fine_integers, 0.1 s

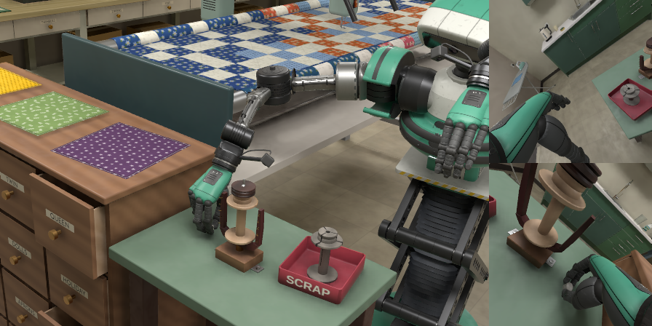R 625 -375 22, -1 -1 -100, 100 -5 -1, 9, tips 16 35 125, 24 59 126, 6 60 126, -10 41 59, -21 40 54. L 525 103 308, 0 0 -100, -100 0 0, 96, tips 15 12 123, 21 -106 124, 4 -106 125, -13 -107 122, -28 -104 102. Base. Camera 1645 346 780, -76 -48 -43, -55 83 6
62550,-37531,2245,-22712,-21677,168,928,1595,3517,12470,2363,5852,12558,624,6037,12570,-961,4104,5944,-2144,4014,5388,52505,10253,30816,22214,-22205,-8,9600,1511,1200,12309,2106,-10569,12422,400,-10623,12529,-1251,-10687,12155,-2813,-10440,10220,0,0,0

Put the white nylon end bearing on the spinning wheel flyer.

62615,-37459,5617,-22710,-21679,159,0,1626,4294,12234,2295,5502,12457,599,5608,12421,-961,4192,5773,-2139,4082,5223,52500,10274,30820,22216,-22207,-1,9600,1511,1200,12309,2106,-10569,12422,400,-10623,12529,-1251,-10687,12155,-2813,-10440,10220,-11,-6,-4
